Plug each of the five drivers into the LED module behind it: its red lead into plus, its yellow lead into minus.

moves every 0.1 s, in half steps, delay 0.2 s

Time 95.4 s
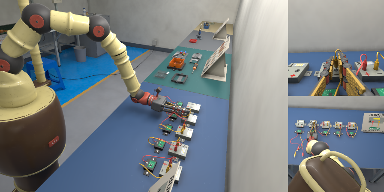C530 R562645462593509463463498407011e449548471

hold
R496502499
R495506498501500502500
R495510498501500504500
R493514498
R493514498502500506500
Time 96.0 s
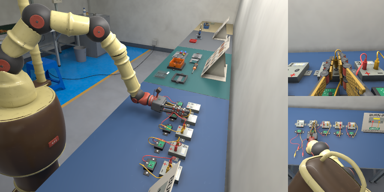C530 R562646462593509463463498407011e449548472

R491518499
R491522499502500506500
R491524499
R491518499
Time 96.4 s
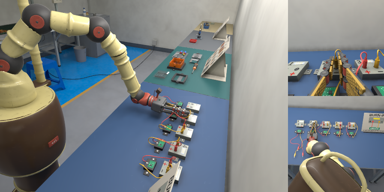C530 R562647462592510463463499407011e449549472

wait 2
R495506498501500504500
R497498499500500500510
R497496499500500500509
R497494499500500500500
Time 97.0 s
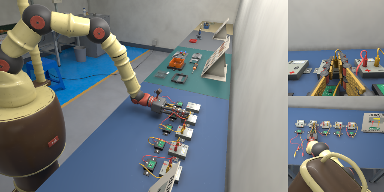C530 R562648462592510463463499407011e450550472

hold
R497494499
hold
R496494499
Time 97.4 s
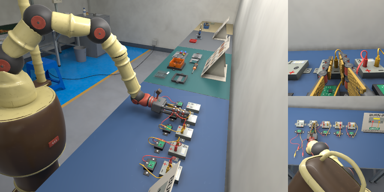C530 R562648462592509463463498407020e450550472

R488488502504498505500
R477478506508498512500
R466464512511500519500
R457458515512500528500
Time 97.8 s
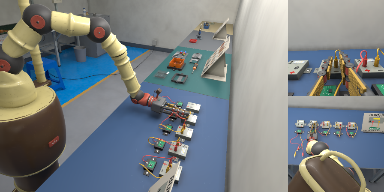C530 R562648463592511463463499407020e449548472

R450450520514498535500
R442444522516498541500
R437444526516498545500
R435450531516496547500
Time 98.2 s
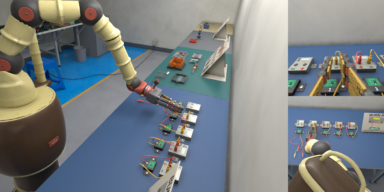C530 R553640466589532466465500406020e440528471

R436462541518496547500
R439474549518498545500
R446488553515498542500
R455496552513496538500
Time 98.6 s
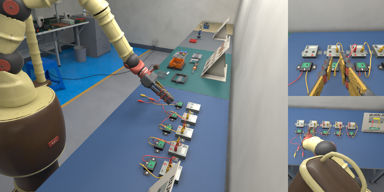C530 R539630472574563474467500406020e427504467

R456502549513496536500
R458504549512498534500
R458508549512498534500
R455516552511498538500
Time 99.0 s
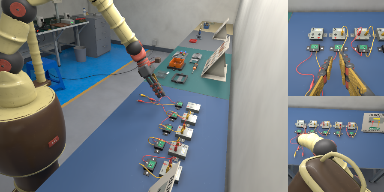C530 R528629483553583482469500405020e425495468

R448526558513496542500
R445538560516496545500
R441546556516496545500
R448548546515496542500
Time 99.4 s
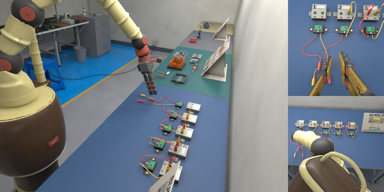C530 R519633495529595490470499404020e428495471

R459546533513496536500
R469540519512498528500
R478532510508500518500
R487516505504500511500
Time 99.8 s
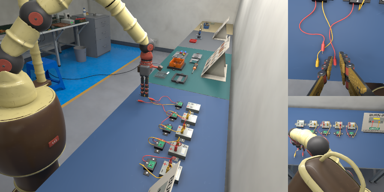C530 R509642504503600498473499404020e436504474

R492504501
hold
hold
R498512501502498499500
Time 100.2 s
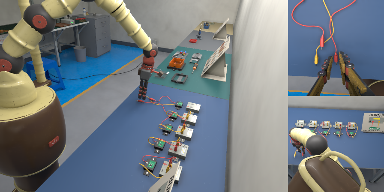C530 R506648506490599502474500404020e440508475

R498528501
R498532501
R498522501
R496514499
